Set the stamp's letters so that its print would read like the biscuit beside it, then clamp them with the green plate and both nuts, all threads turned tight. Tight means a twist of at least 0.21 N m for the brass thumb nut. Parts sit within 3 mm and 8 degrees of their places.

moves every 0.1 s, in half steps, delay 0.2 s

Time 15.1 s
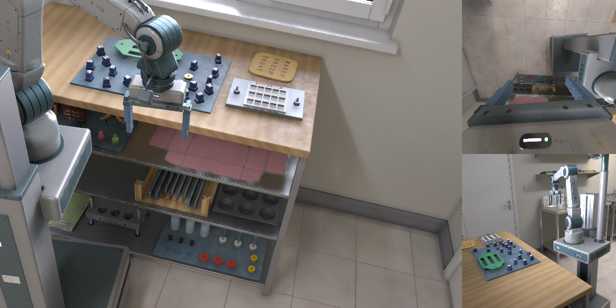C541 R481665461500600500400500508110e405594504

hold
B497500498
B488500492
B476500483
B463501473
B452502465
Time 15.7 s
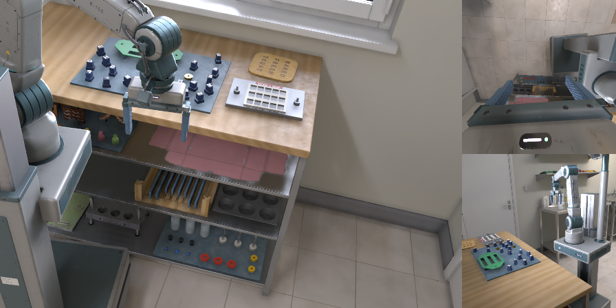C541 R480665457500600500400500509110e405594502

R499500497 B443502459
B436503457
R499500497 B432503454
B430503451
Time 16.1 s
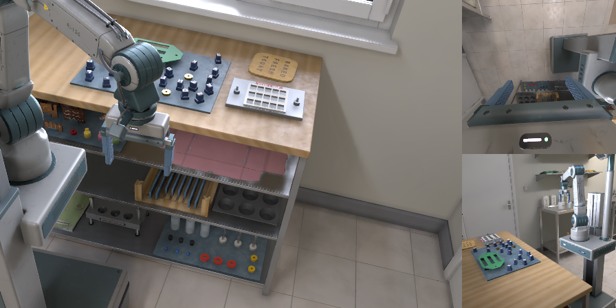C541 R474665433500600500402500517110e403594483

B431503453
B434503454
B439503458
B446502464
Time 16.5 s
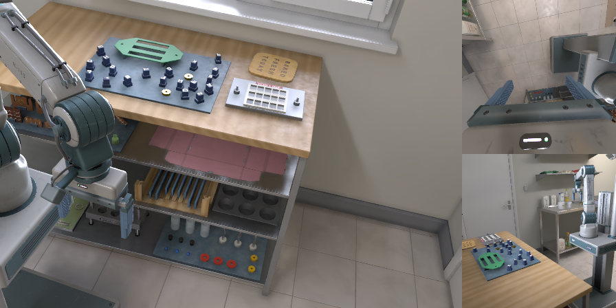C541 R458665389500600500405500532110e396594453

B456501471
B467501479
B480501485
R503500505 B492500493
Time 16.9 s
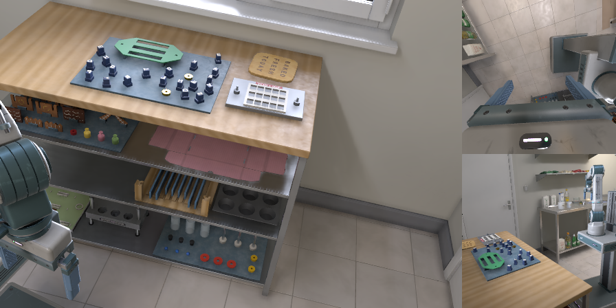C541 R444665361501600500409500541110e389594430

B503500493
B510500483
R500498500 B516500467
B521499452
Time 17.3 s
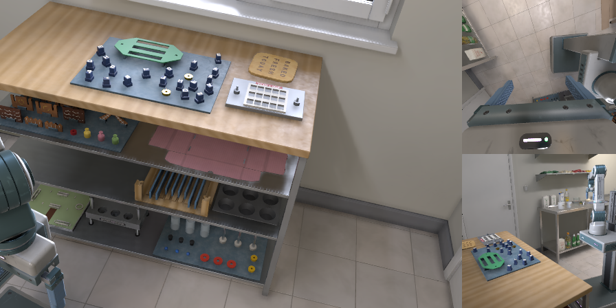C541 R442665358500600500410500543110e386594425

R498500499 B526499441
B530498433
B534498427
R500500500 B537497420
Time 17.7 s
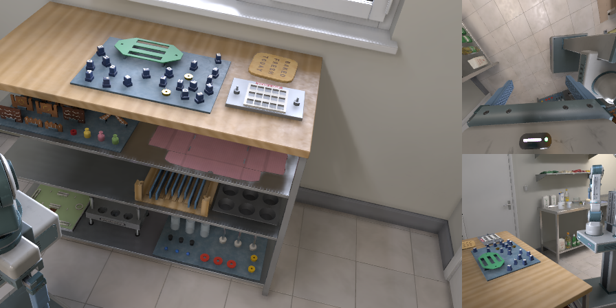C541 R436665357500600500416500555110e390594430

R500500500 B539497417
B540497414
B540497416
B539497418
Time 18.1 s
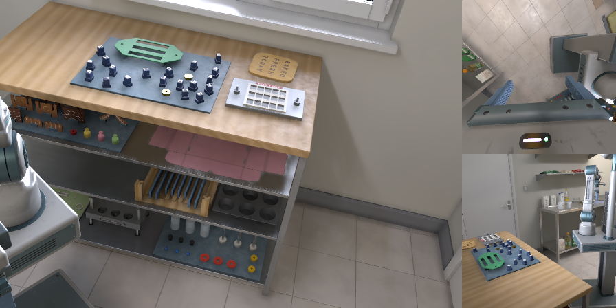C541 R427665356500600500430501572110e398594438

B536497422
B533497430
B529498439
B524498451
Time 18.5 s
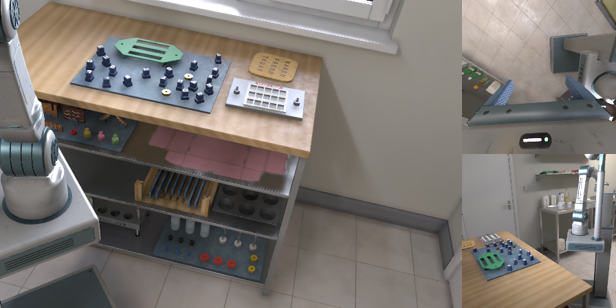C541 R418665358500600500448501586110e408594445

B519499462
R501500498 B513499473
B507499487
R502500501 B503499498
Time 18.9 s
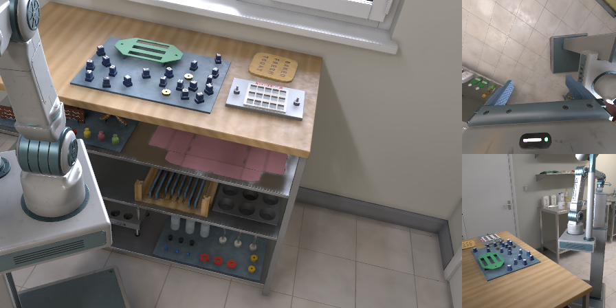C541 R413665360500600500461500592110e416594447

B504499510
B507499521
B512500533
B516500543
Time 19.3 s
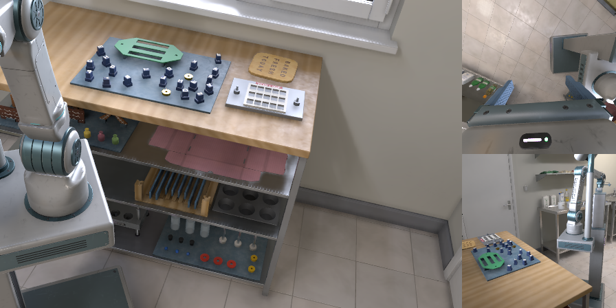C541 R414665361500600500461501592110e418594448

R502500501 B520500552
B523500560
R502500501 B526501569
B529501578
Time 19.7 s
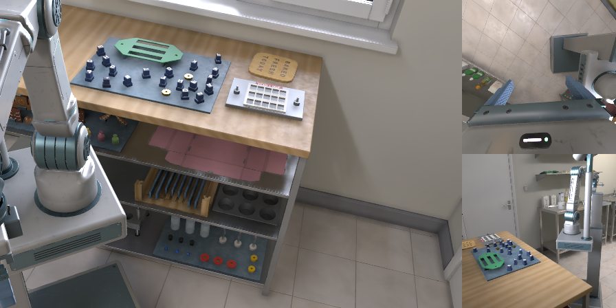C541 R432665366500600500450500587110e424594452

B531502584
R502498501 B532502589
B533503592
B534503593
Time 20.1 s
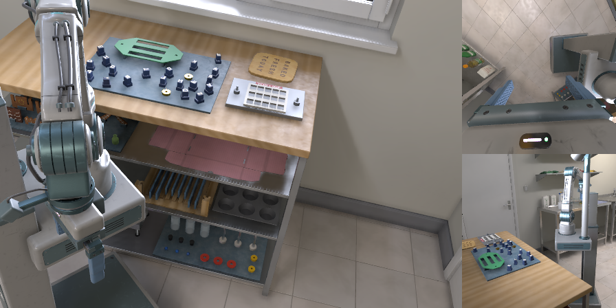C541 R461665379500600500434500575110e435594461

B535503593
B534503591
B533503589
B532503585
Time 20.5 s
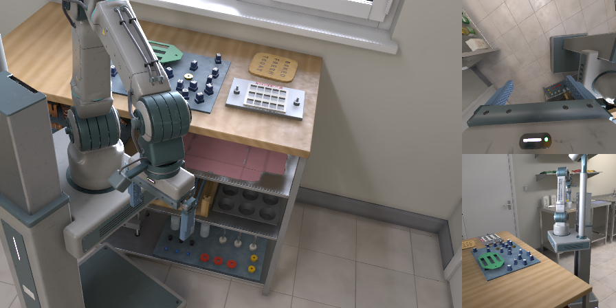C541 R488665398500600500419500559110e446594475

B530503580
B528503573
B525503565
B522502555
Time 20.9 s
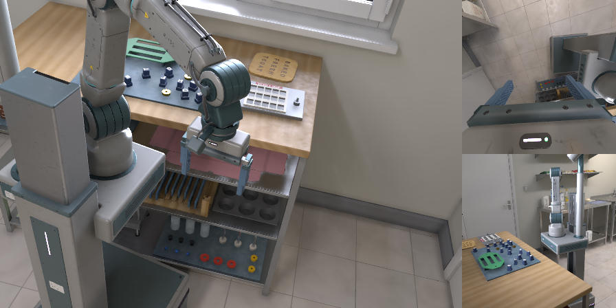C541 R512665426500600500408500539110e453594491

R498500499 B519502545
B515502535
B511501526
B506501516
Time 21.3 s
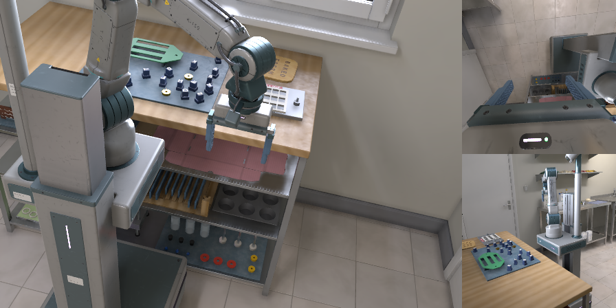C541 R525665450500600500402500521110e456594502

R499500496
hold
hold
hold
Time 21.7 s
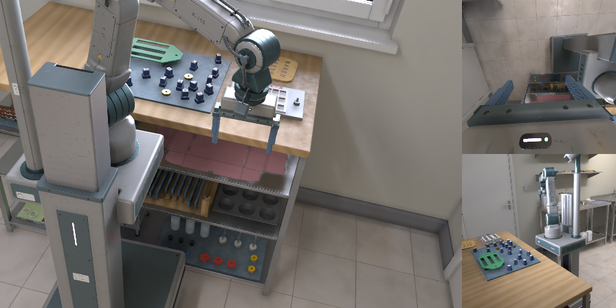C541 R528665456500600500402500517110e456594506

R499500502500500500460 B500500500
R497502510500500500460
R495506522500502500460
R491514546500504500460
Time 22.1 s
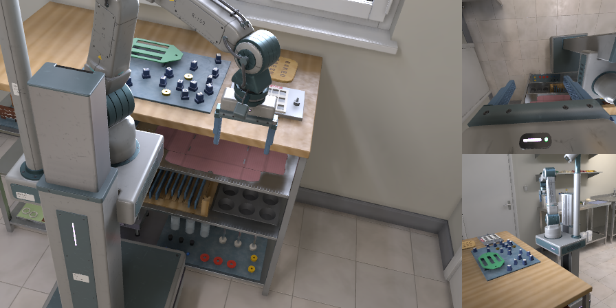C541 R527665455500600500402500518086e456594506

R486520567500506500463
R480526588500508500500
R477530604500510500500
R477534610500512500500
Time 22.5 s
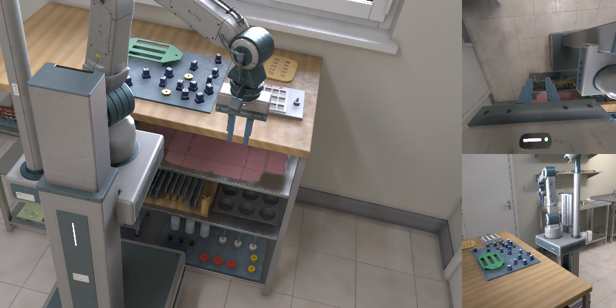C541 R525668466500600500402500521025e452594510

R476534612500512500500
R474534611500512500500
R474532611502510501500
R476532612502510501500e463502528
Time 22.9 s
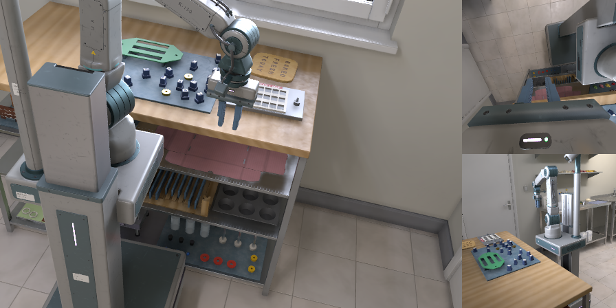C541 R520675488501600499404501529025e442593518

R474534611500510500500e468504527
R472534611500512500500
R468534610502512501500
R465534606502510501500
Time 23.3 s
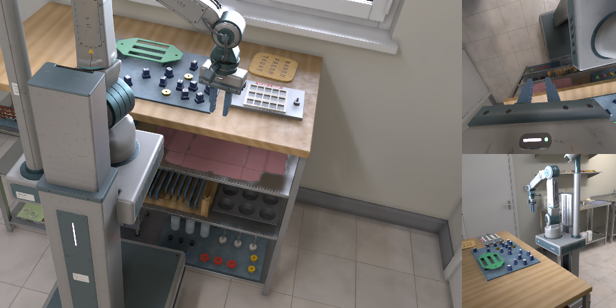C541 R515682511501600499407501536025e434593524

R463534608500510500500
R457534606500510500500e477506513
R454534603502512501500e479506514
R448536601502512501500e482504511
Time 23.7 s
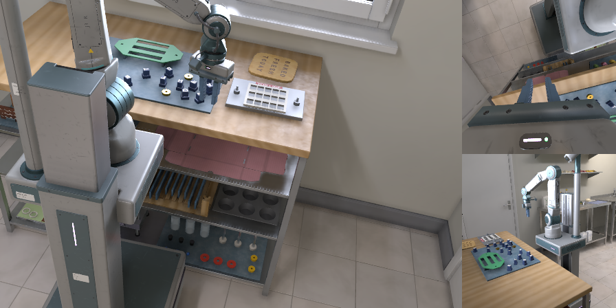C541 R508689533501600499410501543025e428594526

R442536599502510501500
R439534596502510501500
R436534593502512501500
R432534591502512501500e496502507
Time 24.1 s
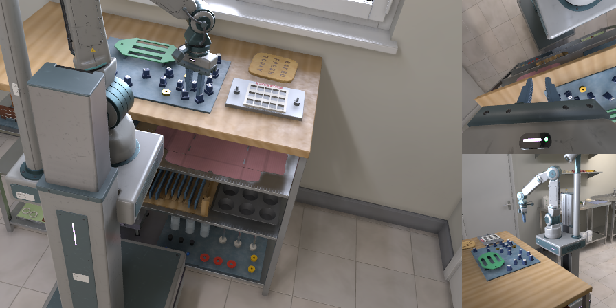C541 R498696551500600499413501549025e425595528

R429534588502510501500e499502508
R426534585502510501500e506500508
R422534584502510501500e514498509
R419534581502512501500e517498514
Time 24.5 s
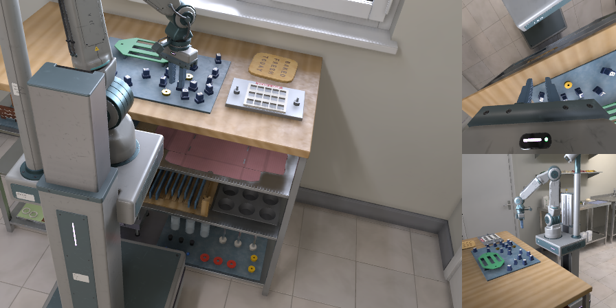C541 R482704572500600499417501556025e423595529

R415532580502512501500e508502526
R414530577502512501500e484510541
R414532577502510501500
R414532577502510501500
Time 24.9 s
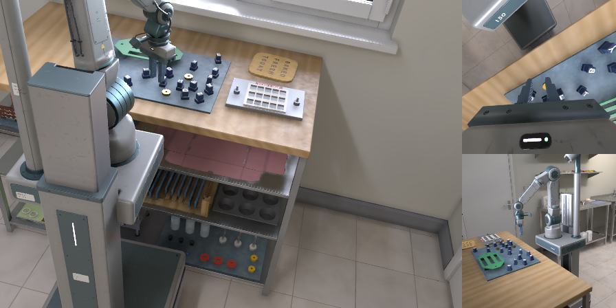C541 R465711588500600500422500563025e425595533

R417532574502510501500
R426528566502510501500
R440522556501508503500
R457514541
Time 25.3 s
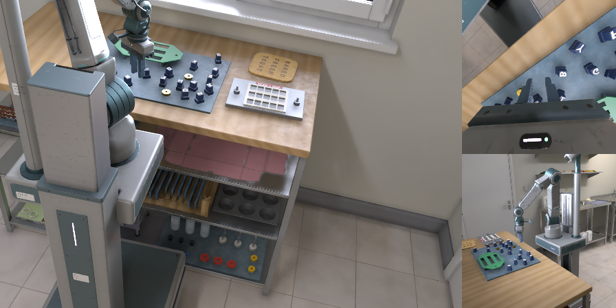C541 R448718602501600500427501569025e414601544

R475510525502502501500
R488504511500502500500
hold
hold
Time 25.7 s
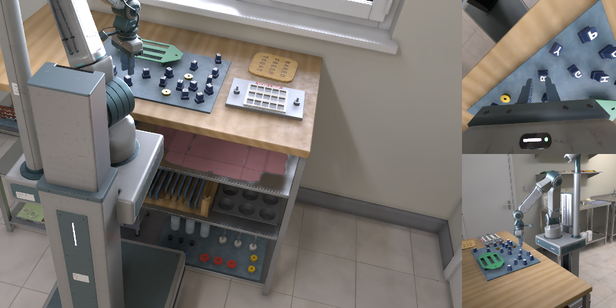C541 R440721609500600500429500571025e406606550

R502500501
hold
R501506504
R500512506
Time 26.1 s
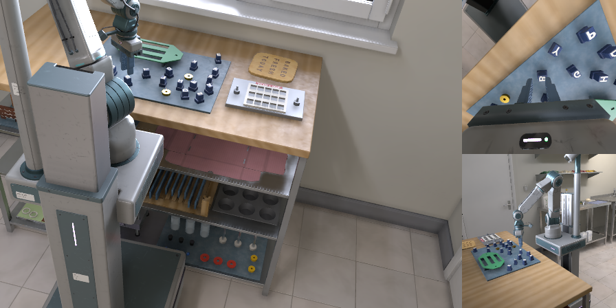C541 R440721610500600500430500571025e405607551

R499520508
R497524510
R499526508
R500528506
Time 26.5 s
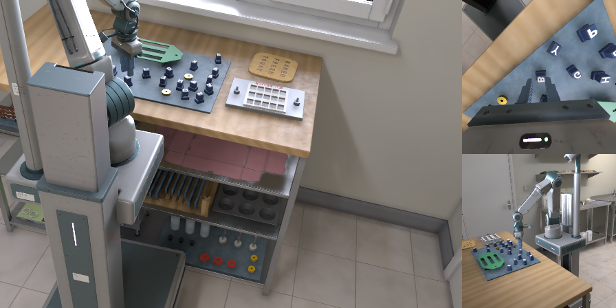C541 R439724611500600500430500571025e404608553

R499528502
R500528500
R500524500e506506515
R500518500e507504511
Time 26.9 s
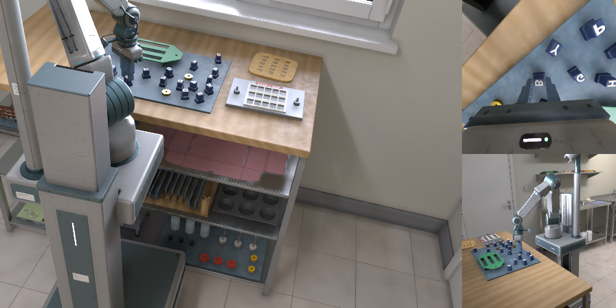C541 R439729612500600500430500571025e403611558

R500510500e503502505
hold
hold
hold
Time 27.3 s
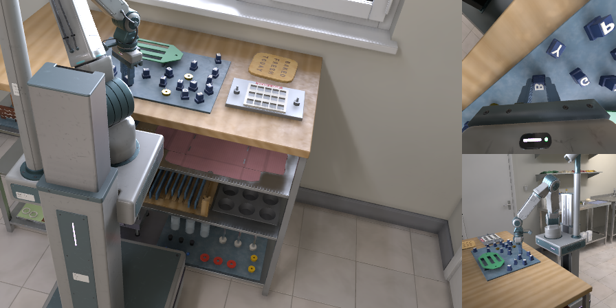C541 R439733612500600500430500571025e404612560

R500500500502500501475
hold
hold
hold
R500494500
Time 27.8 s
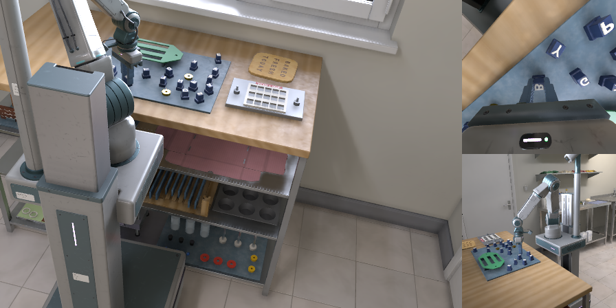C541 R439733612500600500430499571020e404612560

R500484500
R500466500
R500444500500502500500
R516430501501506498500
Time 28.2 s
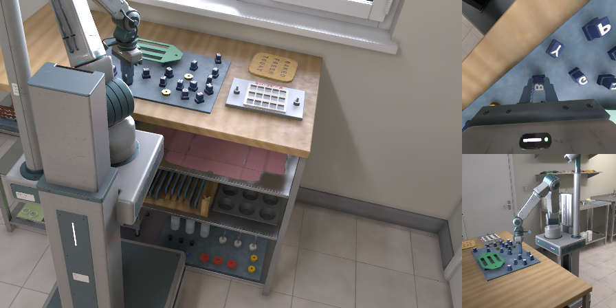C541 R439731612500600500430499571020e404611559

R546428502501514498500
R577446502501520498500
R602472504501522498500e534496526
R614494504501522496500e538506546
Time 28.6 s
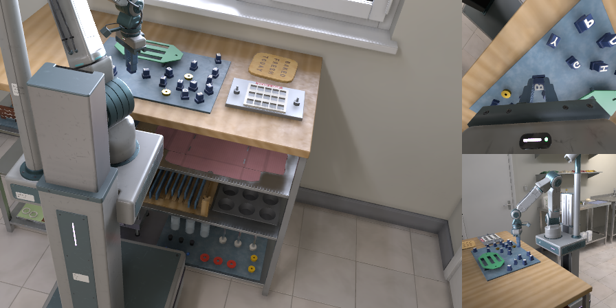C541 R443719612500600501433499574020e406607552

R620502506501524496500e539512555
R619502503501524496500
R617500502503522497500
R618500505503522497500
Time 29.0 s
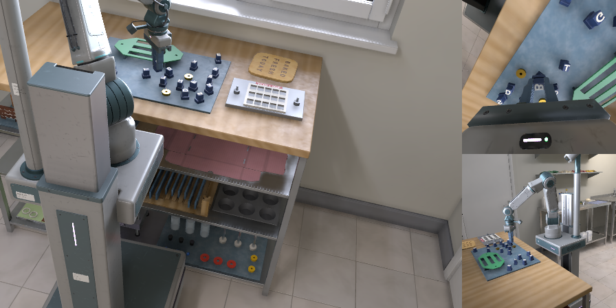C541 R468715613502600501448500585020e413607559

R618500505503522497500
R619500503501522496500
R617500502503522499500e565526551
R618498505503522499500e570528548
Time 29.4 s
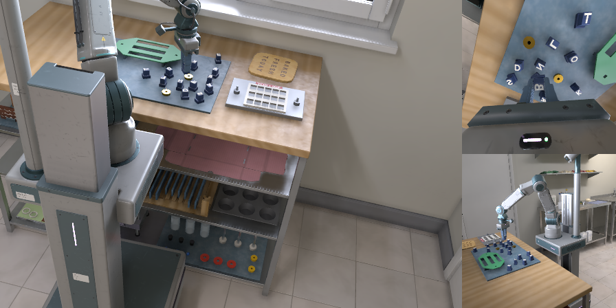C541 R492715614504600503462499592020e423612571

R618498505503524497500e570534548
R608500504503520497500e560540547
R590500502503518497500e546548547
R578500500503516499500e523576566
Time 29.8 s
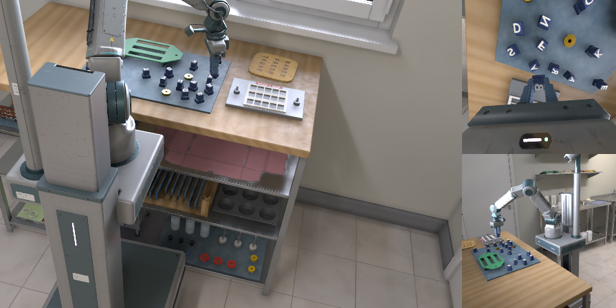C541 R516715615506600503477498597020e437618582

R568502499503514499500e503624594
R554502501503510499500e493664605
R531498508e492654582
R510496508501500498500e495590542
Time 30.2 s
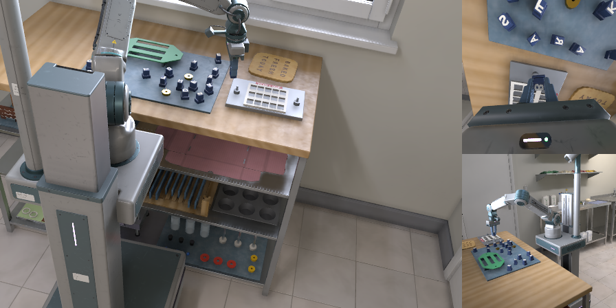C541 R532715615507600504487497599020e443634596

Re496532513
hold
hold
hold
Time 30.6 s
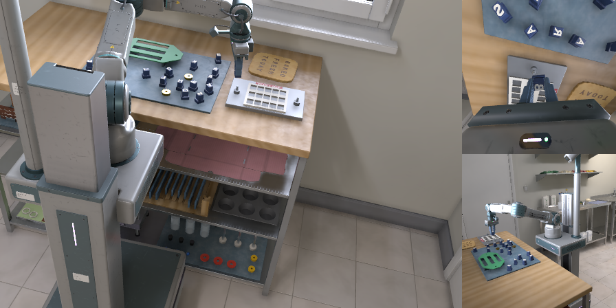C541 R534715615508600504488497599020e442655606

hold
R500492500
R500482500
R500468500
R500460500
R500462500
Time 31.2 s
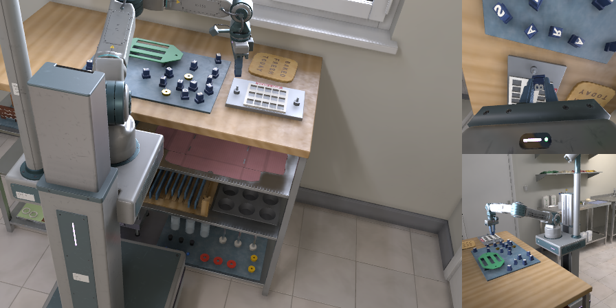C541 R534714616508600504488497599020e442654606

R500474500
R500488500
hold
hold
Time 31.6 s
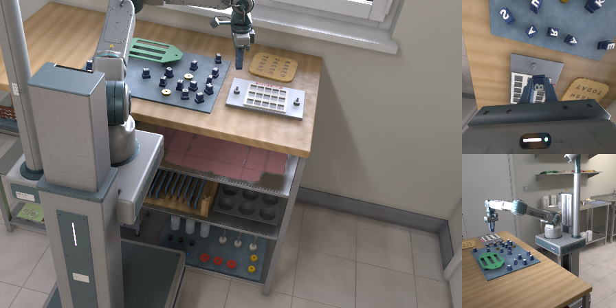C541 R534706616508600504488497599020e442650605

hold
R497496501
R494488504
R486476510500498500500
R479462514
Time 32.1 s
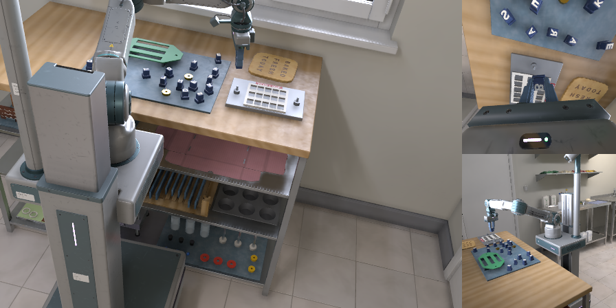C541 R534706616508600504488497599020e442650605

R469448517500496500500
R460436519
R451426520500496500500e466456474
R445416520499496502500e462448467
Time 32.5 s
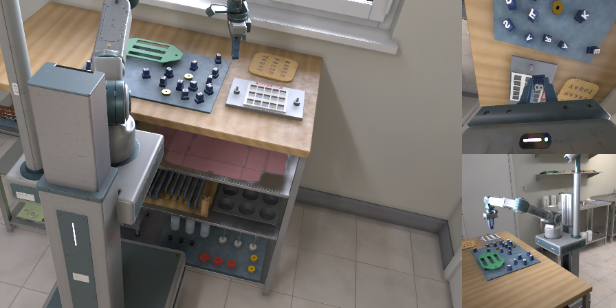C541 R529697619508600504486497599020e438647603

R438406516499494502500e462444462
R431398511e459442457
R427392505499496502500e456438448
R424388494e459436440
